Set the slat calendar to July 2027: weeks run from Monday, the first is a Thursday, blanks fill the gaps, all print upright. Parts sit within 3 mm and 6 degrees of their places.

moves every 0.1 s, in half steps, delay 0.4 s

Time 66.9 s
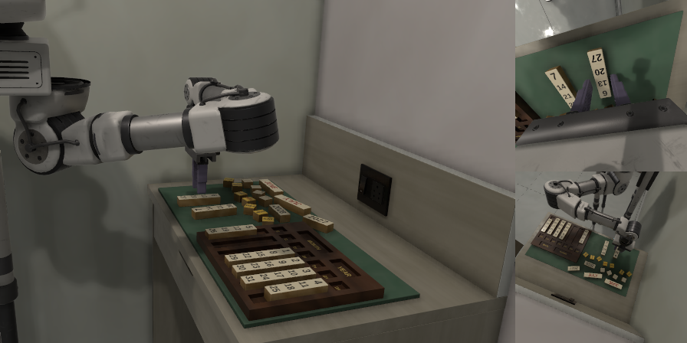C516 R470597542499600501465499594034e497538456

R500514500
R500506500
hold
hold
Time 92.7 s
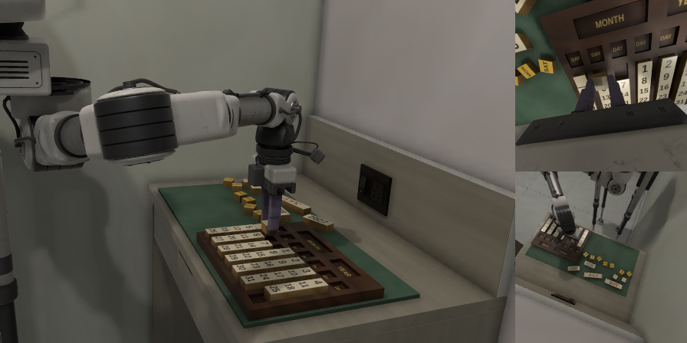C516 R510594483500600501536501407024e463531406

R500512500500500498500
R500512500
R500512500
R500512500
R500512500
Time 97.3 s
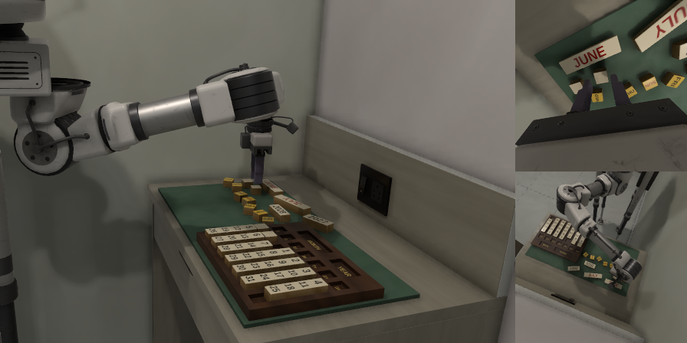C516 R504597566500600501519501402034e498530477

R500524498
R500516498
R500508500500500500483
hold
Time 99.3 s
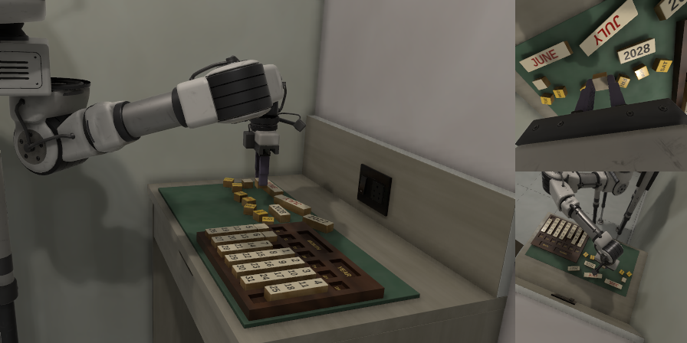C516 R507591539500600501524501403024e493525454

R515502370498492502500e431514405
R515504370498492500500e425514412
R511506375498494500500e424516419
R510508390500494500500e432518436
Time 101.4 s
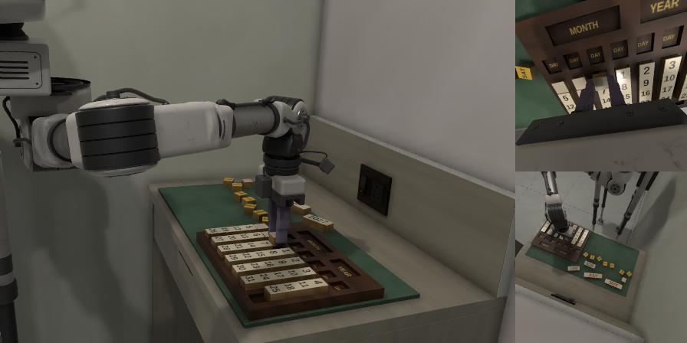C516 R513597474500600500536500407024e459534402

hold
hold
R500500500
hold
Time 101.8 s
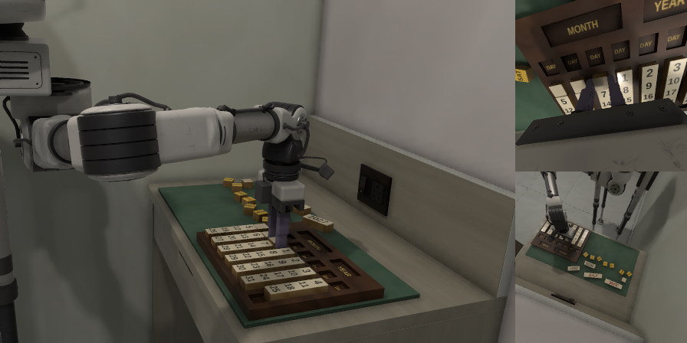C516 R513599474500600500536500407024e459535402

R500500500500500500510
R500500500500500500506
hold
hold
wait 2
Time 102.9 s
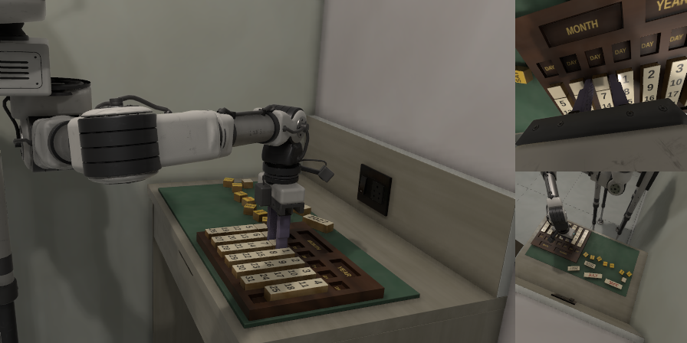C516 R513600474500600500536500407030e459536402

R494480546
R491482570500502500504
R487486595e558482552
R483490615e569480569
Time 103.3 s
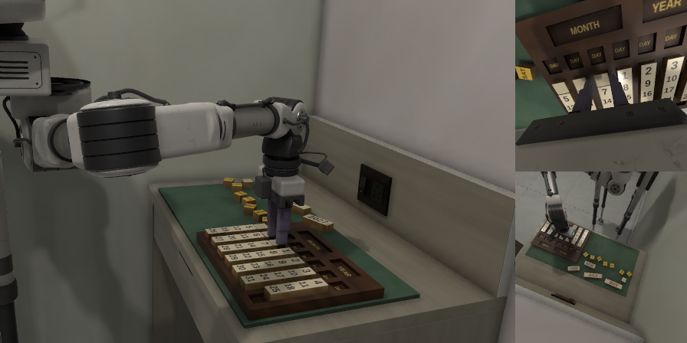C516 R513596475501600500536500407030e459534402

R482496627502502500500e575482584
R482498629e574488590
R482498629502502500500e570490598
R482500629500502500500e565492605
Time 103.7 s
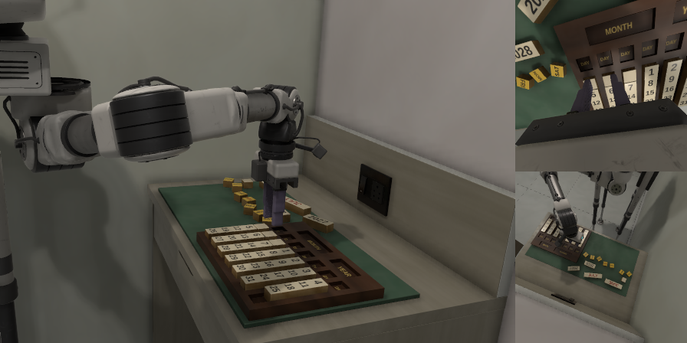C516 R511593488501600500535500406034e467531410

R482500627500502500500e557494611
R482500627e549496613
R482500627502502500500e540498615
R482500627e533502620
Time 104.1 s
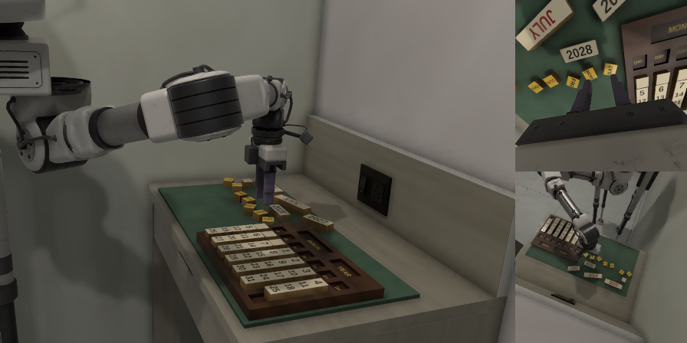C516 R507592518500600501534501406034e483527428

R482502629500502498500e524504622
R482506627500502498500e516508622
R483510615502502500500e508514610
R486512599502502500500e502514593
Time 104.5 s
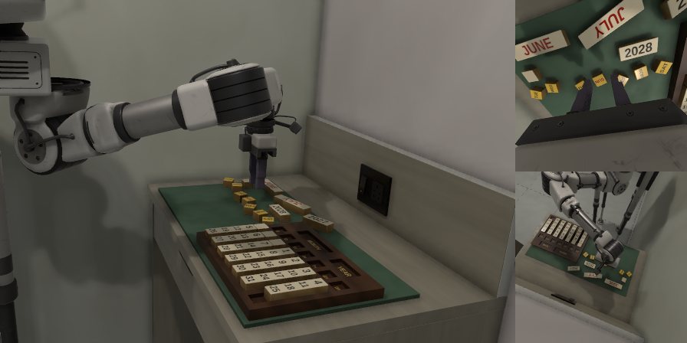C516 R504593545499600500532500405034e493526453

R490516572
R494520546
R497516522
R500506508
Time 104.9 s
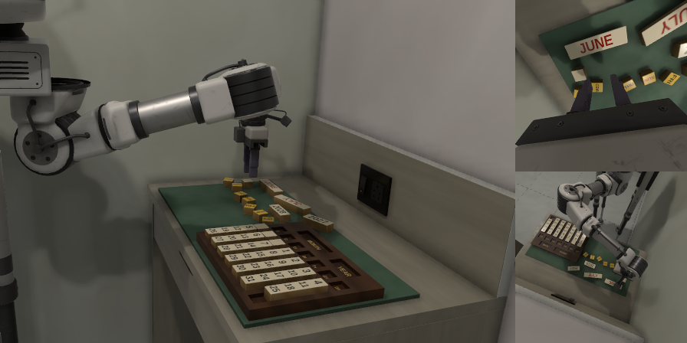C516 R500594570499600500531500405034e497528478

hold
hold
R500512500
R500524500
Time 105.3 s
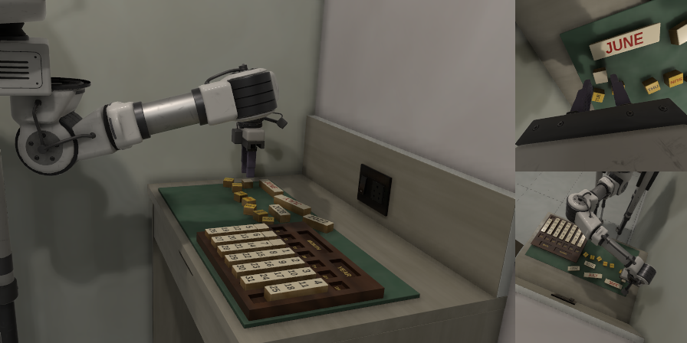C516 R499597579500600500531500405034e497531489

R498528500
R498524500
R500516500
R502508500500500500483
hold
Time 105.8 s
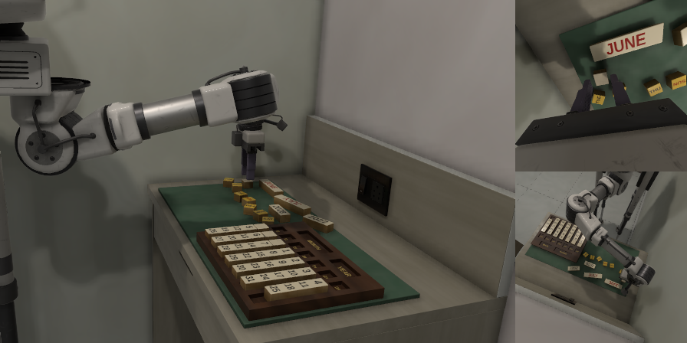C516 R499600579500600501531501405034e497532490

hold
hold
hold
hold
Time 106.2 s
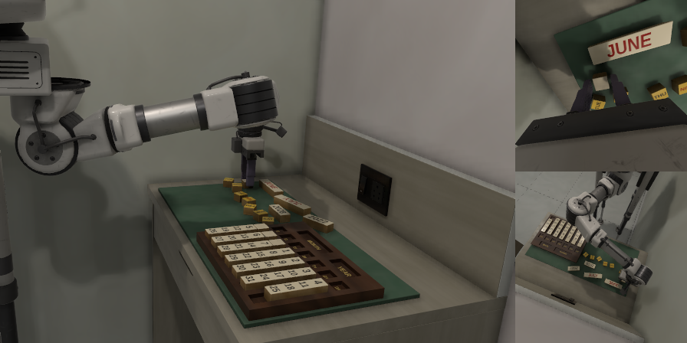C516 R499603579500600501531501405034e498534490

R500498500
R498486500500500500491
R498472498
R501462488e495474487
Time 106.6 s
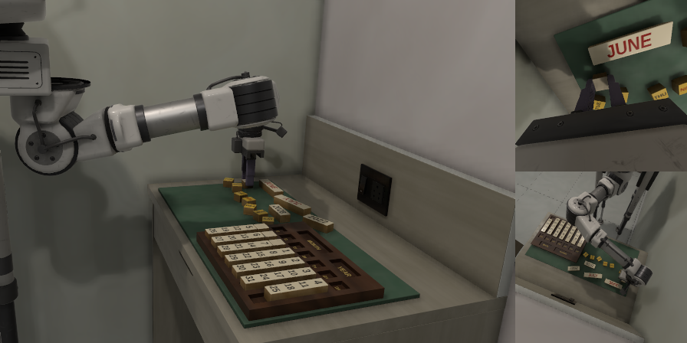C516 R499603579500600501531501405024e498534490

R502462474
R503464449
R504470425
R506478401e495478403
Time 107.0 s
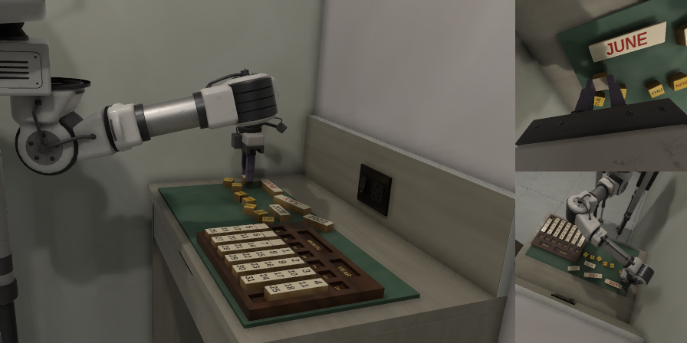C516 R499599579500600501531501405024e498533489

R505484386500498500500e488478389
R505490378e481486381
R505496376498498502500e475494382
R505500376498498502500e468498386
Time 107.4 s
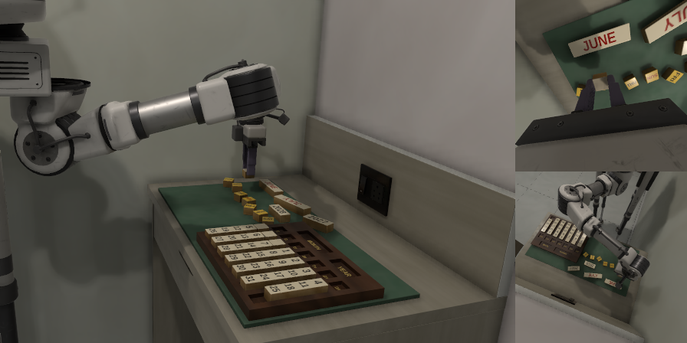C516 R499592567500600501531501405024e497528479

R505502376e458500384
R505500376e449502386
R505500376e443508389
R505500378500498500500e434510393
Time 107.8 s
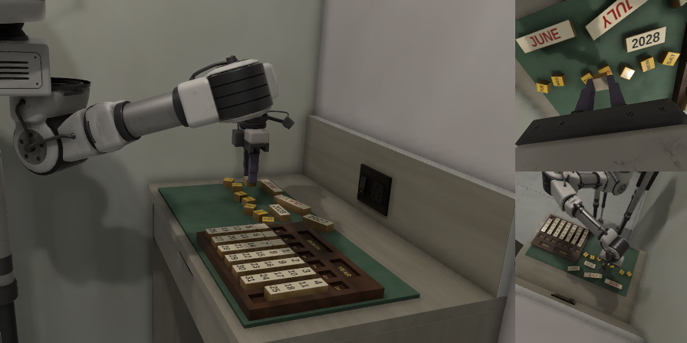C516 R500590541500600501532501405024e493525455

R505502378e426512400
R507500379498498500500e421514405
R507500377e417516414
R505500376e411516421
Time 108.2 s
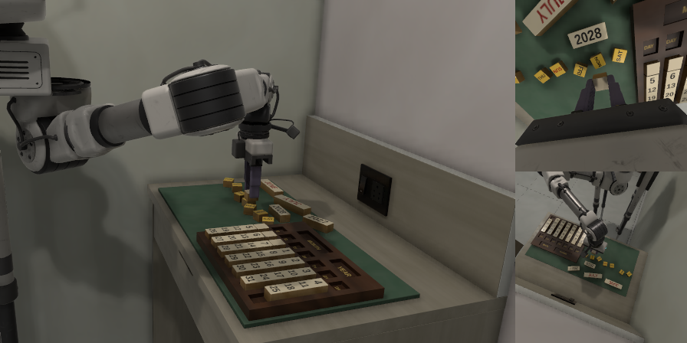C516 R501590515500600501532501405024e483526430

R505500378500498502500e409518431
R505500378e407518438
R505500378e409520447
R505500378e412518456
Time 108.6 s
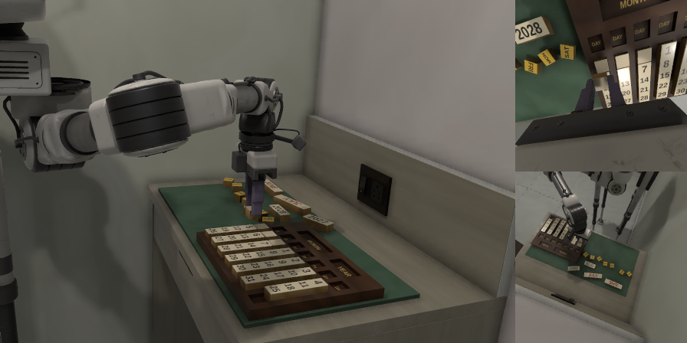C516 R502591489501600501534501406024e466529410

R505502378498498500500e418518465
R505504376e421522470
R504504380e429518478
R503508394e444514485
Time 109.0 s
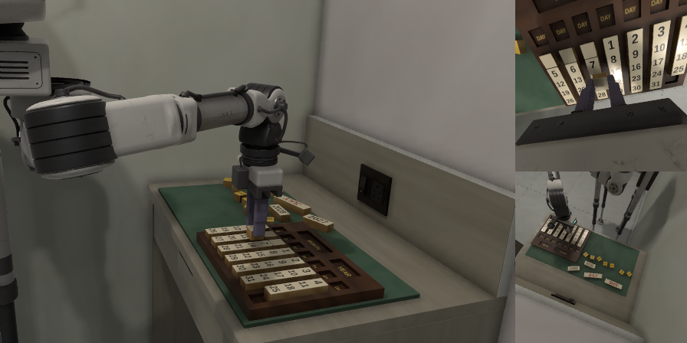C516 R503590467500600501535501406024e447533396

R503510413e456516488
R503514439e475510494
R502516462500498500500
R502510484
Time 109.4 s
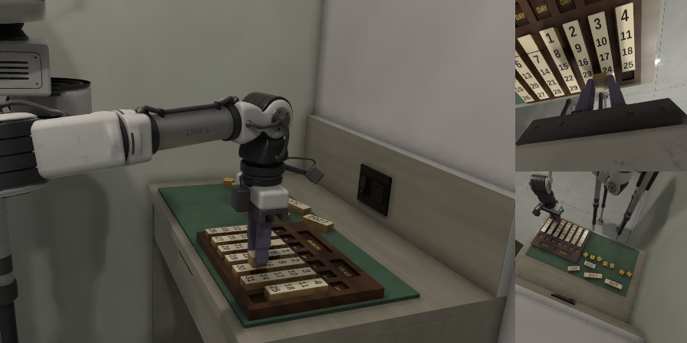C516 R503591441500600501536501407024e430538389

hold
R500500500
hold
hold
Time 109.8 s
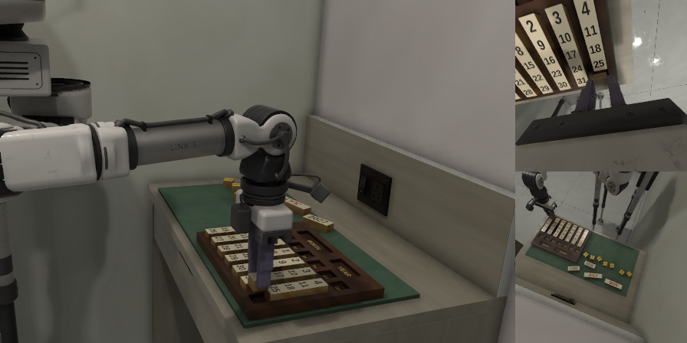C516 R504594427500600501536501407024e423540388

R502504500
R502510500
R502512502
R502512502
R502512500
R500512500
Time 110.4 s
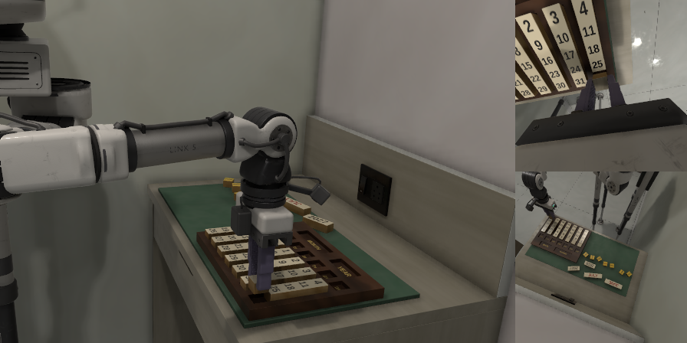C516 R504595427500600501537501407024e423541388

R500512500
R500512500
R500512500
R500510500
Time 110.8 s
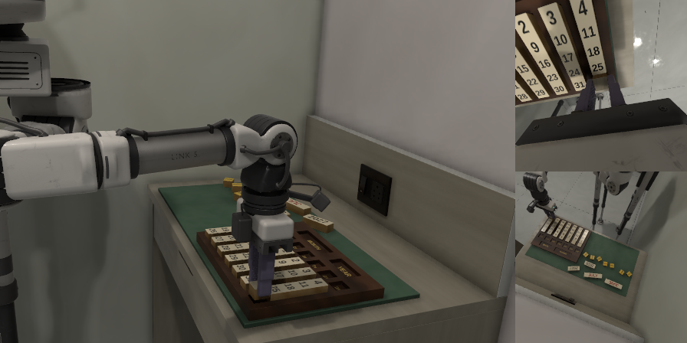C516 R504597427500600501536501407024e423542388

R500506500
hold
hold
R500502500500500500510
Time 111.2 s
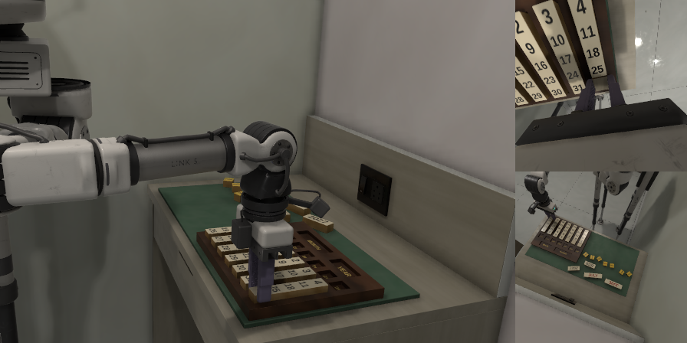C516 R504600427500600501536501407024e423544387

R500502500500500500506
hold
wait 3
R500498500
R500488500
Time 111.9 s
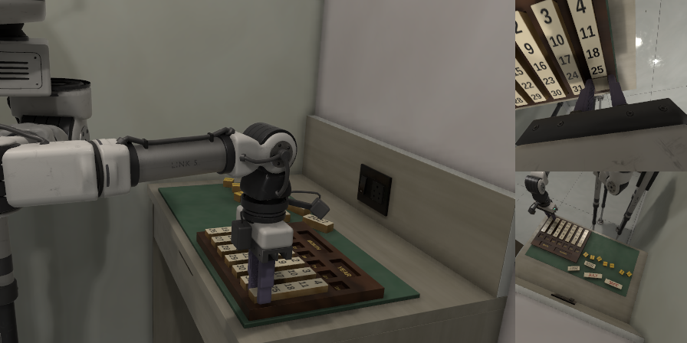C516 R504600427500600501536501407033e423544387

R500476502
R500472510500494500500
R500476527500486500500
R501482549500474500500e523486505
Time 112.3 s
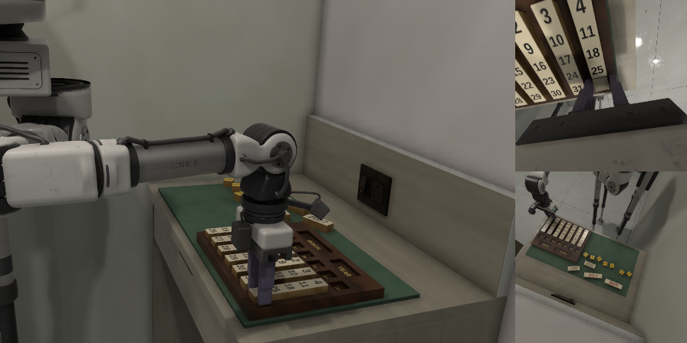C516 R504600427500600501537501407030e423544387

R500486572500462500504e537488508
R502488593500450500500e556488515
R503490607500442500500
R503494613500438500500
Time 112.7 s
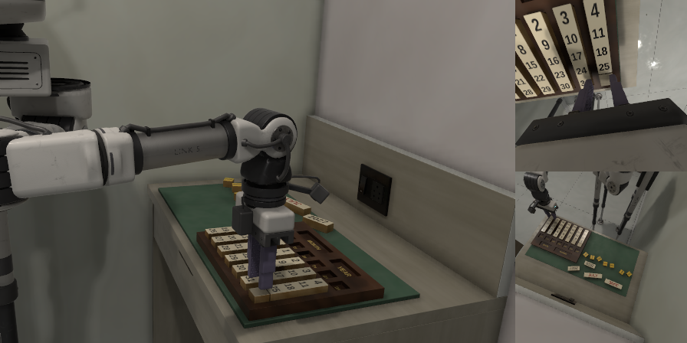C516 R504595431500600501543501410030e424542388

R501500615500438500500
R501500615500438500500e588498538
R503500613500440500500e588494544
R503500613502440500500e591498553
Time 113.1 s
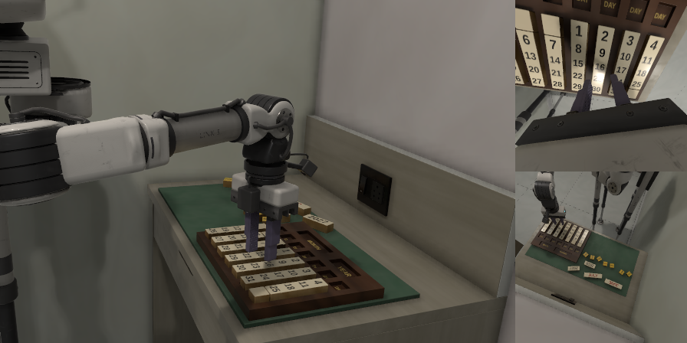C516 R505592451500600501573500432034e435540390

R501500615502438500500e589500559
R501500615500438500500
R501502613500440500500
R503504613502440500500
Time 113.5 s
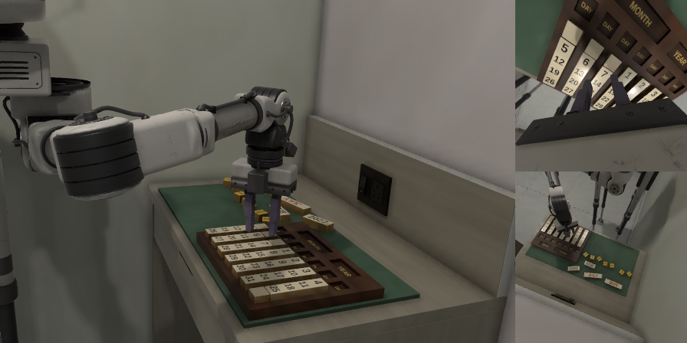C516 R505592472500600500594500465034e454540398

R502508611502440500500e574506582
R503510599500448498500e562504579
R501514578500458498500e546504568
R500518553500470500500
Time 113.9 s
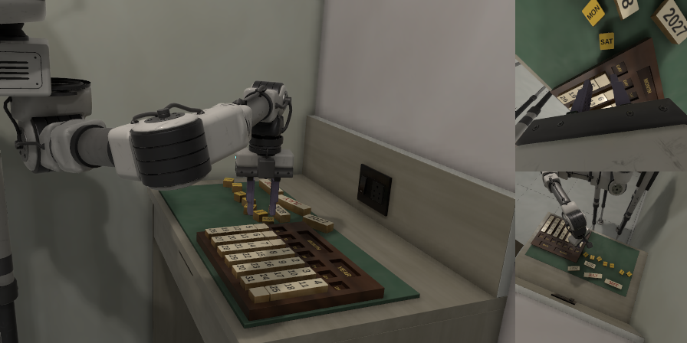C516 R506593496500600500600500509034e473540412

R501518533502482500500
R501512515502492500500
hold
R500500500
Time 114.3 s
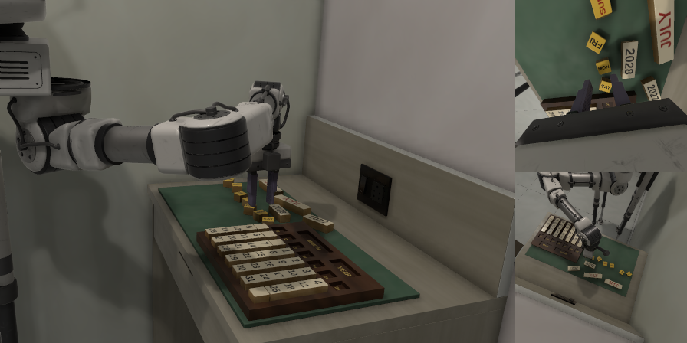C516 R506595518500600500587500549034e487541429

hold
R500502500
R500512500
R500522500
R500526500
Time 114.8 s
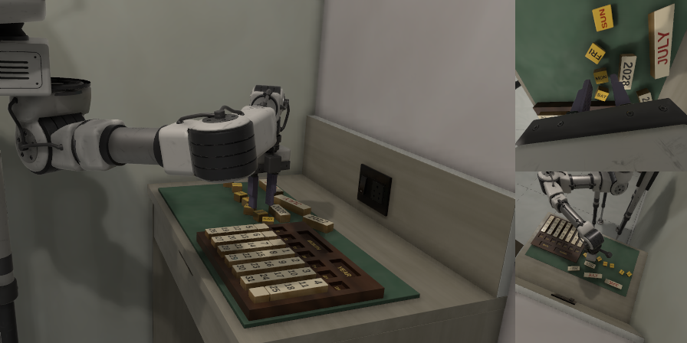C516 R506597521499600501585500553034e489543432

R500524500
R498516500
R500508500500500500483
hold
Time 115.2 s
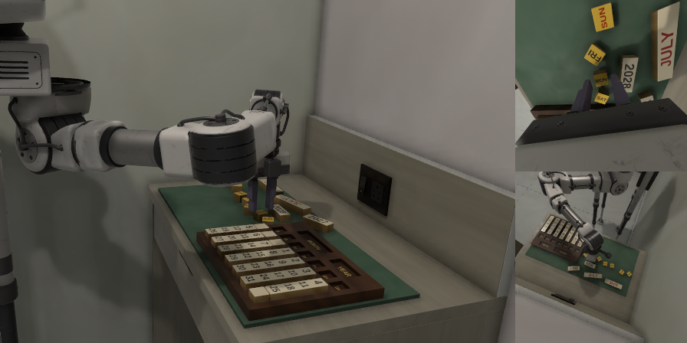C516 R506600521499600501585500553034e489544432

hold
hold
hold
hold
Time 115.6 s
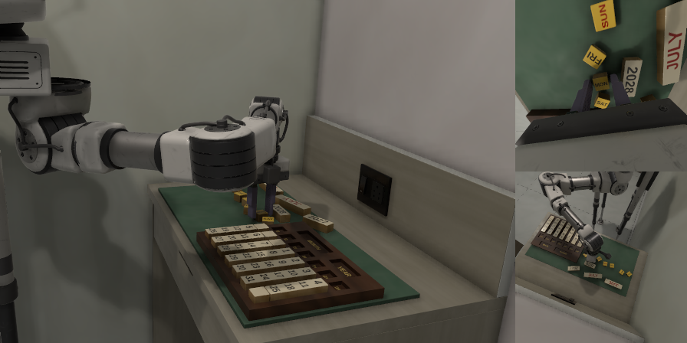C516 R506603521499600501585500553034e489546432

R500496500
R500484500500500498491
R500470500500502498500
R501462496500510500500e496474499
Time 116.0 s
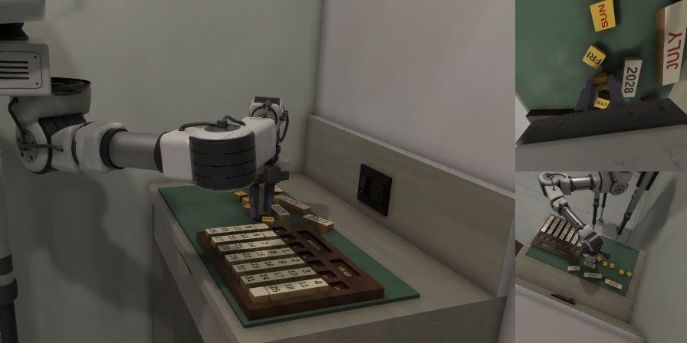C516 R506603521499600501585500553024e489547432

R505462489500522502500e492470492
R509464479500542500500
R511470470500562500500
R515478460500582500500e476474470
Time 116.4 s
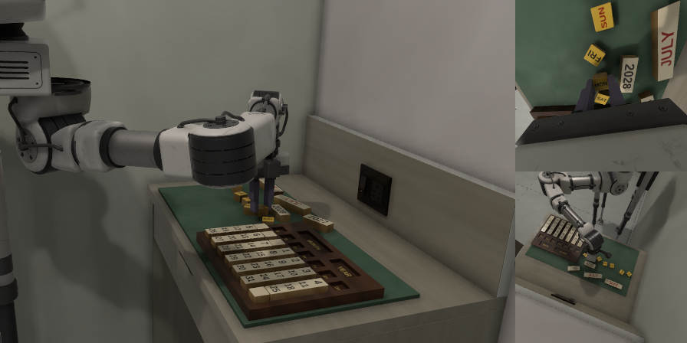C516 R506600521500600501585499553024e489545432

R518484455500594500500e472474467
R519492453500600500500e472480467
R519498453500600502500e472480469
R519502453500600502500e472482469
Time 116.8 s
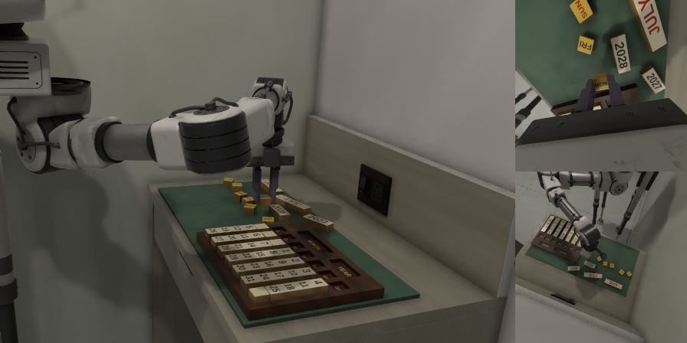C516 R508593517500600501596500527024e486540429

R519504453500596500500e472482471
R515508458500586500500e475484476
R512512466500570500500e480490481
R509514477500550500500e488496489
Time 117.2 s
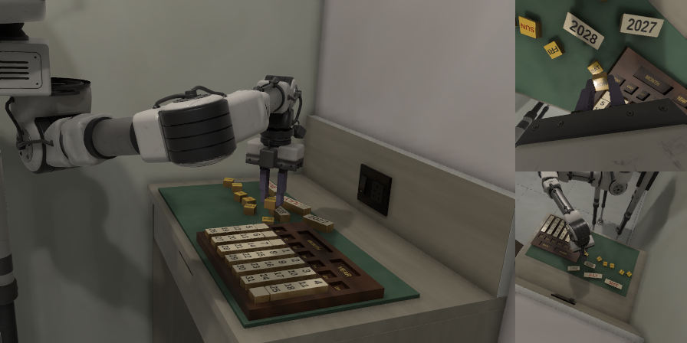C516 R512591506500600501586501450024e481535422

R505516487500530500500
R501510494500514500500
hold
hold
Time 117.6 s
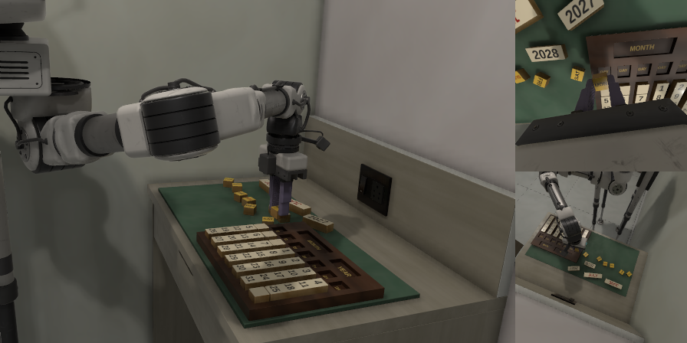C516 R515592498500600501549501413024e475532417

hold
R500506500
R500510500
R500512500
R500512500
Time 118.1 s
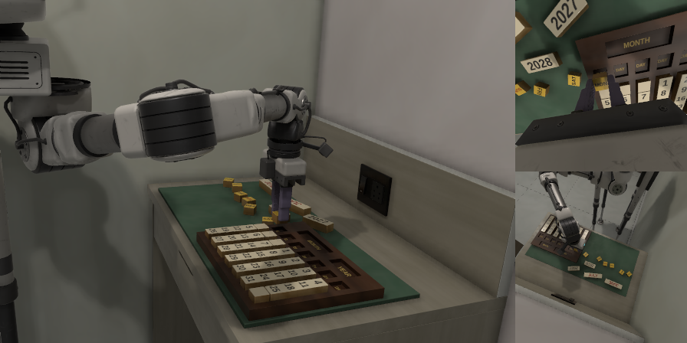C516 R516594496500600501536501407024e475532416

R500512500
R500512500
R500512500
R500512500
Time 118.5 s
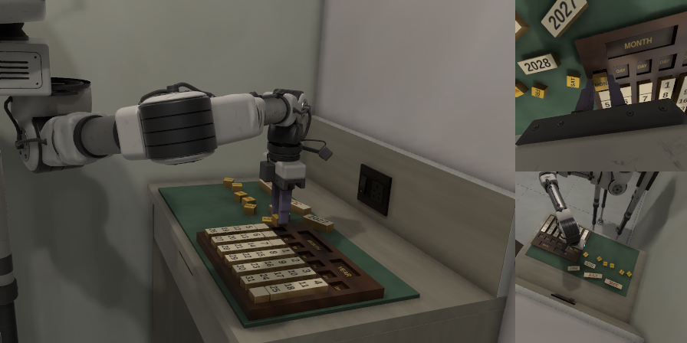C516 R516596496500600501536501407024e475533416

R500512500
R500510500
hold
hold
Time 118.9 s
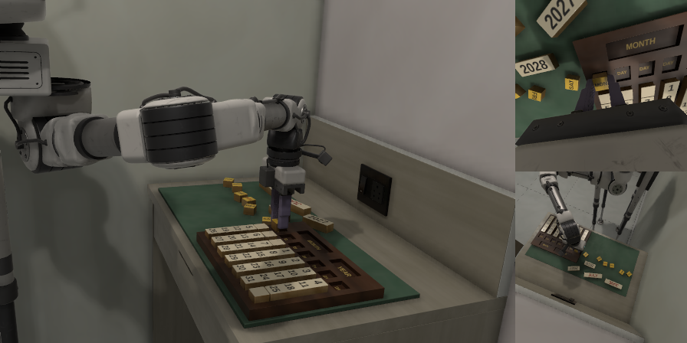C516 R515598496500600501536501407024e475534416

R500500500500500500510
R500500500500500500506
hold
hold
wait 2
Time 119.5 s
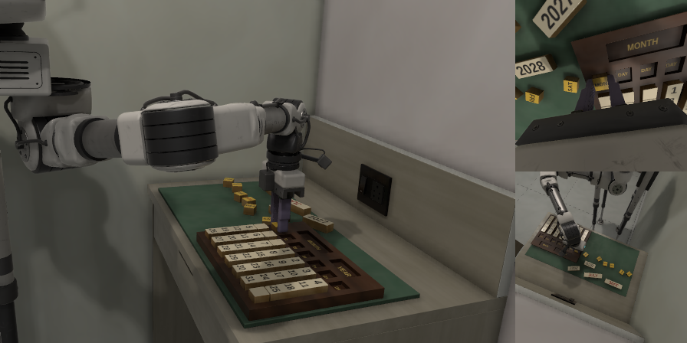C516 R515600496500600501536501407024e475535416

hold
R502494500
R500482500
R499474506500498500500
R494474517500494500500e504484509
R485478538500486500500e515482524
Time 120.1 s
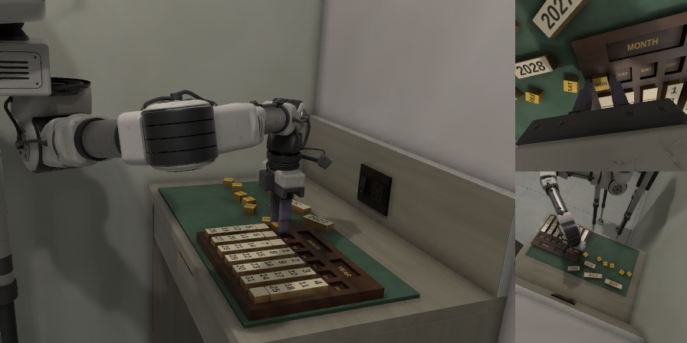C516 R515600496500600501536501407030e475535416

R478482561500478500504e528486539
R471488586500470500500e543492557
R462490604500464500500e551496573
R458494614500460500500e555500586
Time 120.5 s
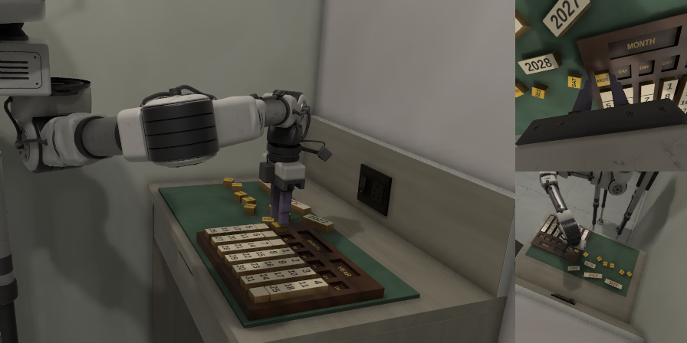C516 R515596498500600501538501407030e476533417

R458496616500458500500e552500596
R460500616500458500500e547502601
R458500616500458500500e541500603
R458500616502458500500e535506610
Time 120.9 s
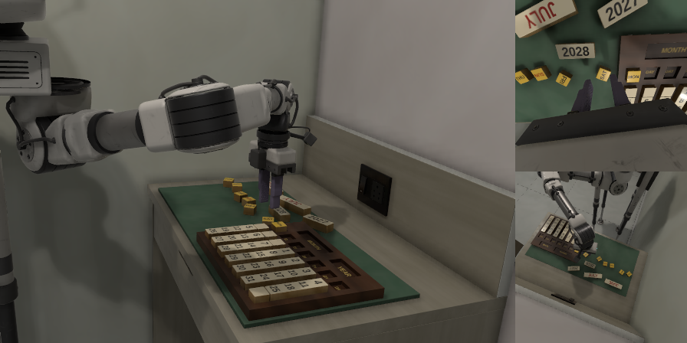C516 R509593515500600501556501417034e484531428

R458500616502458500500e529510611
R458504616500458500500e521512617
R458506616500458500500e513510618
R462508606502462498500e505510608
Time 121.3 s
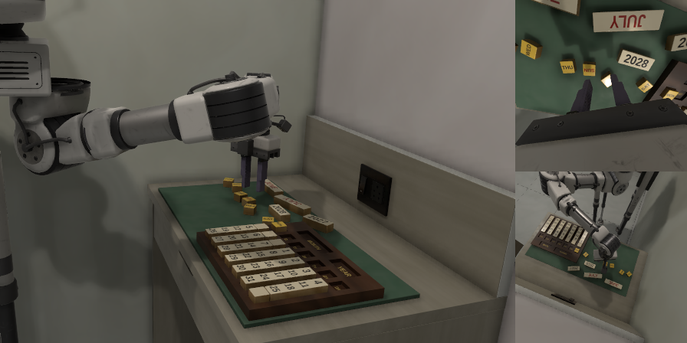C516 R501593539500600500578500438034e494531450

R467512591502468498500e498510590
R477516569502476500500
R484520546500484500500
R493516523500492500500
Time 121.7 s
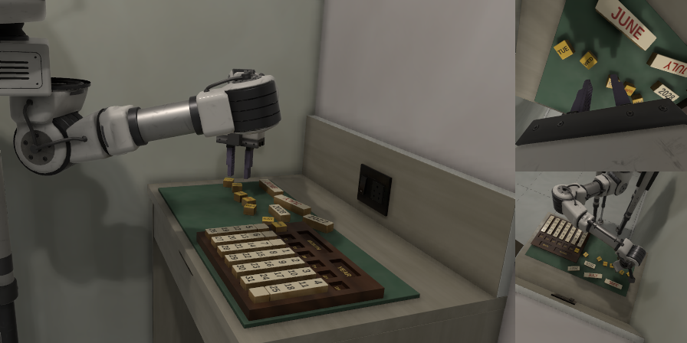C516 R492593563499600500594501465034e499533474

hold
hold
hold
R500500500
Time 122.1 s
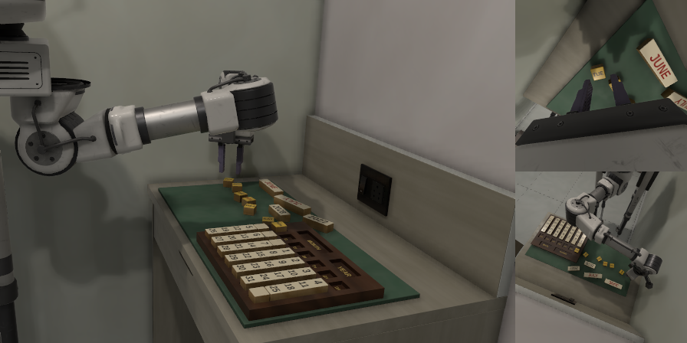C516 R487596579499600500599501483034e498536490

R500502500
R500512500
R500524500
R498528500
R498524500
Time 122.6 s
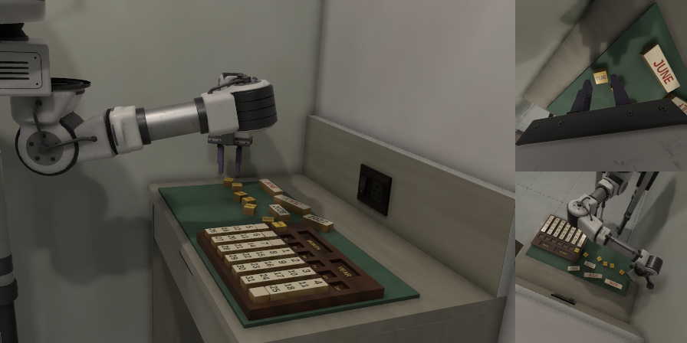C516 R486597580499600500599501484034e498537491

R500514500
R502506500500500500483
R500502500
hold
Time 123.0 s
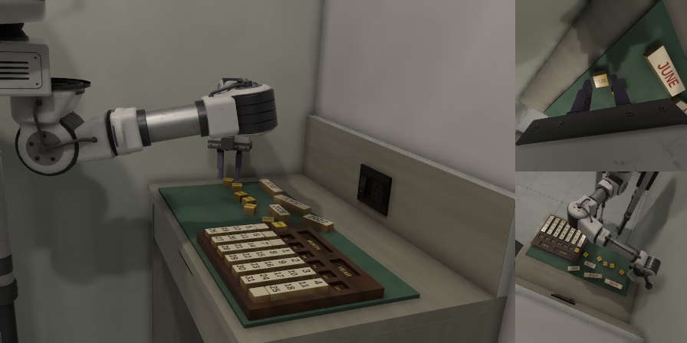C516 R486601580499600500599501484034e498539491

hold
hold
hold
R500496500
